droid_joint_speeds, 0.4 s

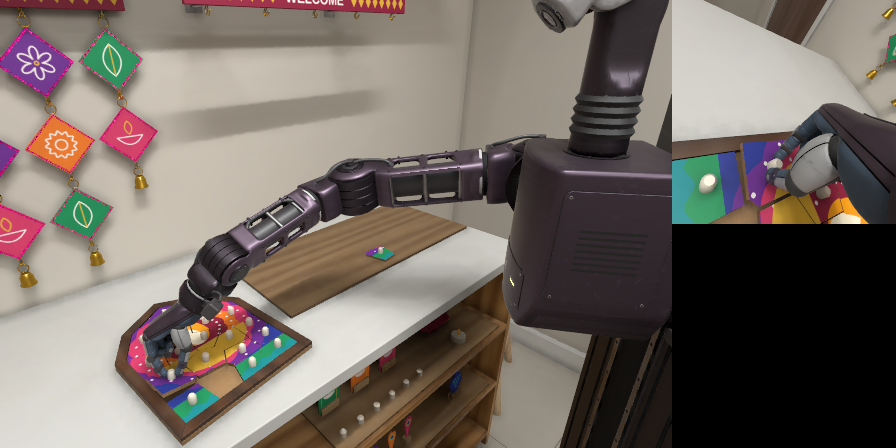R joints 84 2 -102 59 66 -42 57, 622 131 796, -2 19 -98, 95 32 4, 4, tips 12 26 104, 13 48 105, 5 37 60, -8 34 54, -18 33 49. Torso joints 552. Base. Camera 239 533 1255, 23 -89 -40, -97 -24 -3

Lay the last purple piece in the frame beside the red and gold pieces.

[0.02, -0.08, -0.05, -0.07, -0.01, -0.12, -0.04, 1.00, 0.000, 0.000, 0.000, 0.000, 0.000, 0.000, 0.000, 0.000, 0.000, 0.000, 0.000, 0.000, 0.000, 0.000, 0.000, 0.000, 0.000, 0.000, 0.000]
